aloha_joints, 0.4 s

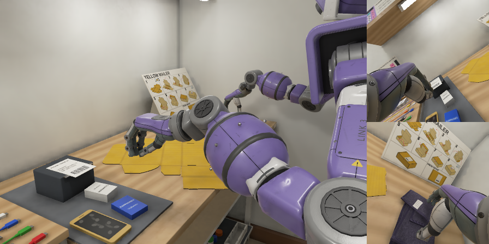R joints 57 48 -2 71 42 -67 2, 574 -521 845, 0 0 -100, 97 -26 0, 76, tips 15 1 124, 21 92 125, 4 92 125, -12 93 122. L joints 17 59 6 135 17 -52 48, 500 300 955, 53 0 -85, -85 0 -53, 0, tips 15 -41 123, 21 -51 125, 4 -49 125, -12 -51 122. Torso joints 398. Base. Camera 94 803 1214, 48 -83 -28, -87 -50 0
[0.292, 1.037, 0.096, 2.364, 0.296, -0.899, 0.837, 0.00, 0.015, -0.041, 0.123, 0.021, -0.051, 0.125, 0.004, -0.049, 0.125, -0.012, -0.051, 0.122, 0.998, 0.840, -0.029, 1.244, 0.738, -1.173, 0.035, 0.79, 0.015, 0.001, 0.124, 0.021, 0.092, 0.125, 0.004, 0.092, 0.125, -0.012, 0.093, 0.122, 0.398, 0.000, 0.000, 0.000]

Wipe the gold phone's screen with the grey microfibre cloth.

[0.292, 1.038, 0.096, 2.364, 0.296, -0.899, 0.838, 0.00, 0.015, -0.045, 0.123, 0.021, -0.048, 0.124, 0.004, -0.049, 0.125, -0.012, -0.052, 0.122, 0.971, 0.803, -0.036, 1.179, 0.725, -1.085, 0.006, 0.79, 0.015, 0.001, 0.124, 0.021, 0.092, 0.125, 0.004, 0.092, 0.125, -0.013, 0.093, 0.122, 0.398, 0.000, 0.000, 0.000]
